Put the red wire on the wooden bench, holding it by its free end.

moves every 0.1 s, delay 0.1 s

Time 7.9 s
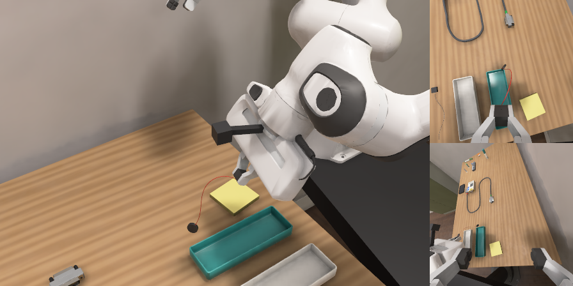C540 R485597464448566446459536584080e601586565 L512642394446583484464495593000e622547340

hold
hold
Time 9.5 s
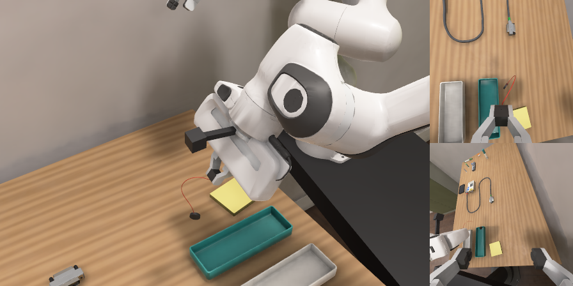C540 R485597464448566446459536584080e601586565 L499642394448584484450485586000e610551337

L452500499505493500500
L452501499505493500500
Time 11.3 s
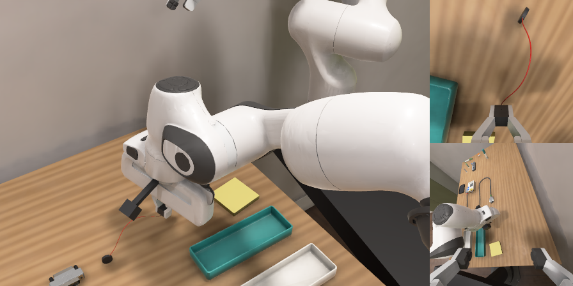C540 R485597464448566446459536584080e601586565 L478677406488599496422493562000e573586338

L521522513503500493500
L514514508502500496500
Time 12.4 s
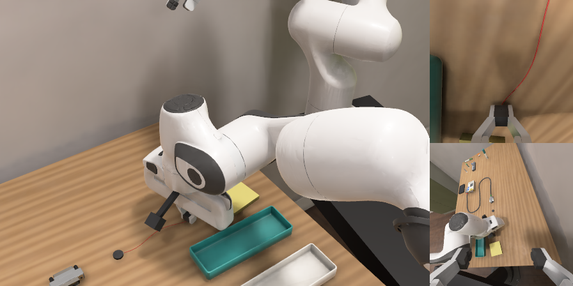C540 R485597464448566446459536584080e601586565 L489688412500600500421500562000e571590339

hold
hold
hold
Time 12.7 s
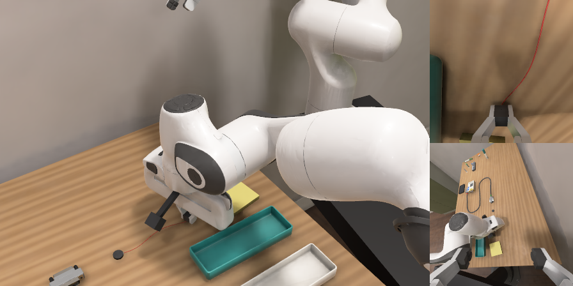C540 R485597464448566446459536584080e601586565 L489688412500600500421500562000e571590339

hold
hold
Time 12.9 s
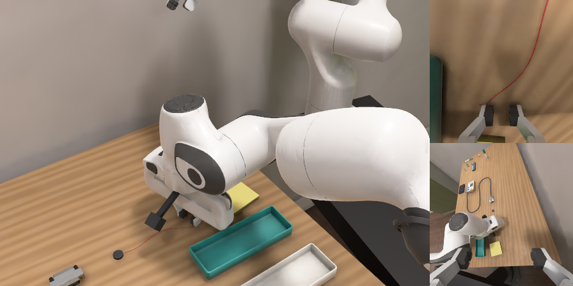C540 R485597464448566446459536584080e601586565 L489688412500600500421500562020e571590339

hold
L500494500e500500496
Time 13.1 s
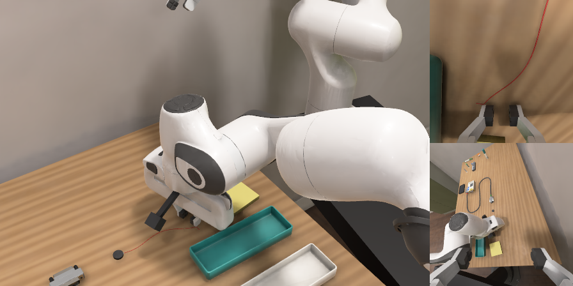C540 R485597464448566446459536584080e601586565 L489688412500600500421500562020e571590339

L500484500
L499474500502500503500
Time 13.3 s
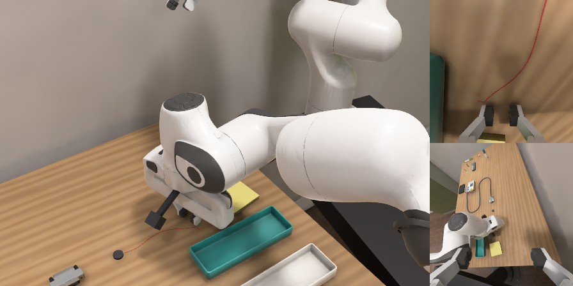C540 R485597464448566446459536584080e601586565 L489686412500600500421500561020e571590339

L499467502504501508500
L499466500506500512511
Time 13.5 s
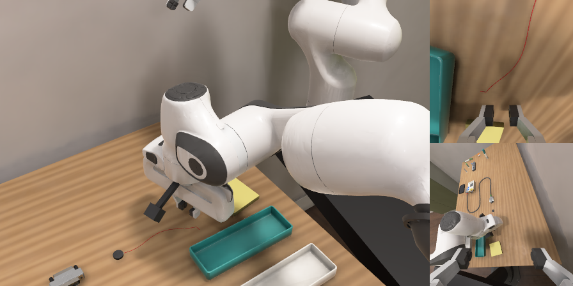C540 R485597464448566446459537584080e601586565 L489680412496600502421496562020e573587337

L499467500508500514500
L498470500508500514529
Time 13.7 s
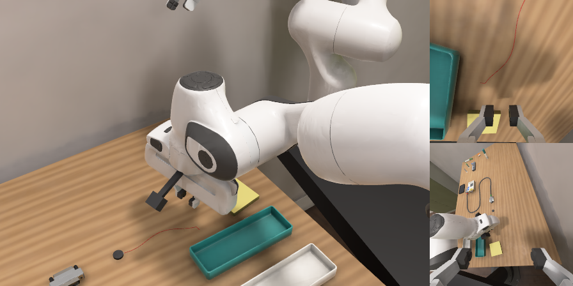C540 R485597464448566446459537584080e601587565 L488672412486599507422485561020e576580335

L498473501508500514500
L498475502508500515540
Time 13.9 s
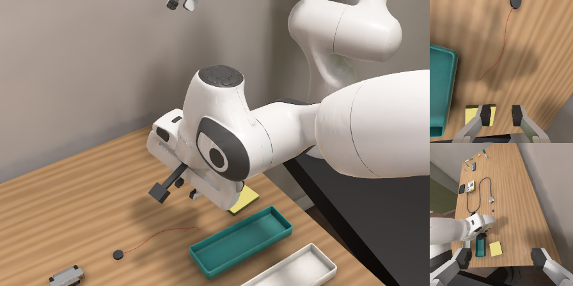C540 R485597464448566446459537584080e601587565 L488666412475596513425472560039e580575333

L499478501508500515521
L499481500507501513513
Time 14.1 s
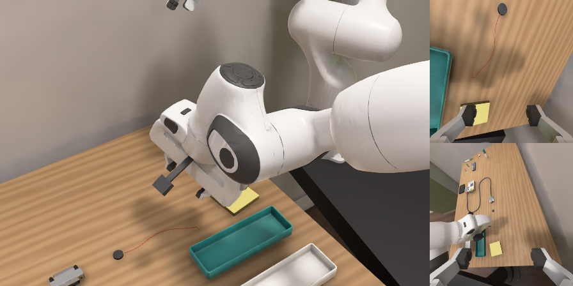C540 R485597464448566446459537584080e601587565 L488660413464591518429460558069e584570332

L499486500505501509500
L499491500503500505500e507494506
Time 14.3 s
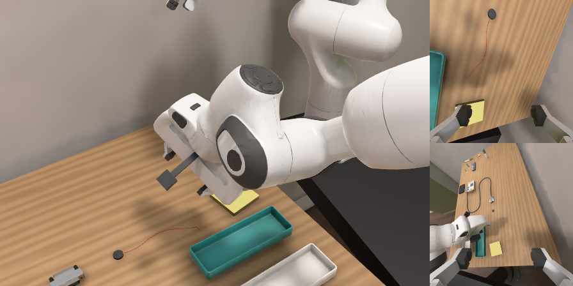C540 R485597464448566446459537584080e601587565 L488657413456587523433451556080e587567332

L500497501501500502500
hold
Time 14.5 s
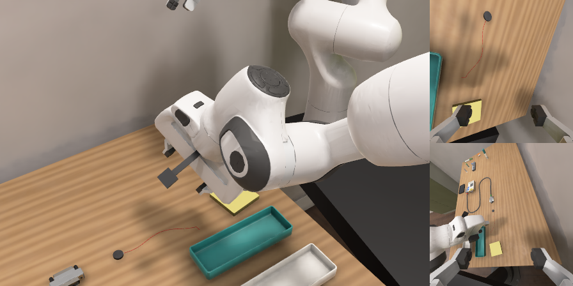C540 R485597464448566446459536584080e601586565 L488655413453585525435448555080e589566333

hold
hold
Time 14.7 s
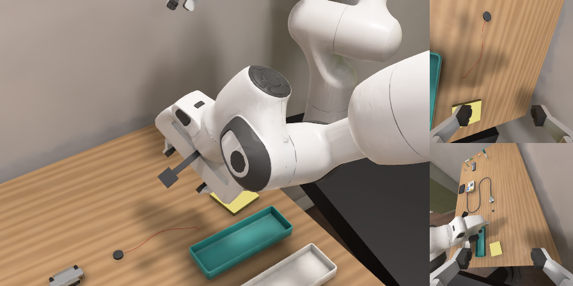C540 R485597464448566446459536584080e601586565 L488655413453585524435448555080e589566334

hold
hold
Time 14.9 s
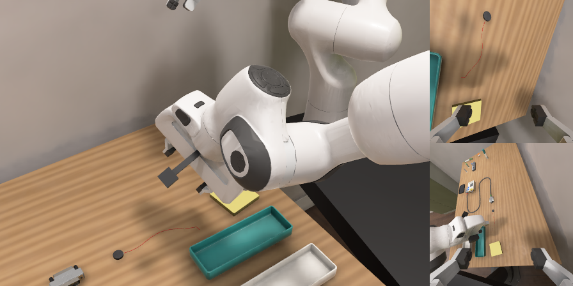C540 R485597464448566446459536584080e601586565 L488655413453585524435448555080e589566334

hold
hold
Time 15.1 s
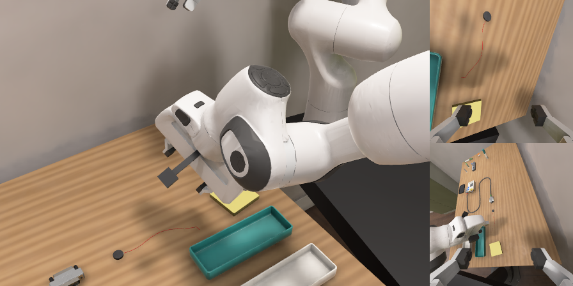C540 R485597464448566446459536584080e601586565 L488655413453585524435448555080e589566334

hold
hold
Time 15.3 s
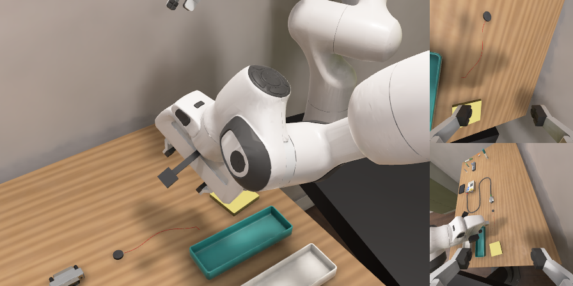C540 R485597464448566446459536584080e601586565 L488655413453585524435448555080e589566334

hold
hold
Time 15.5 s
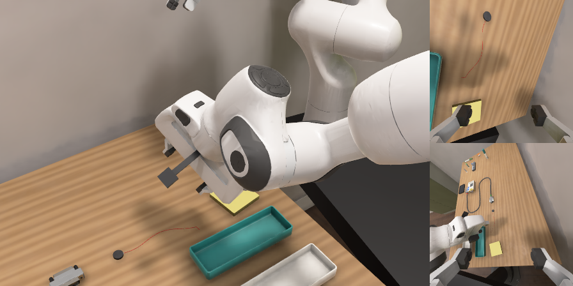C540 R485597464448566446459536584080e601586565 L488655413453585524435448555080e589566334

done
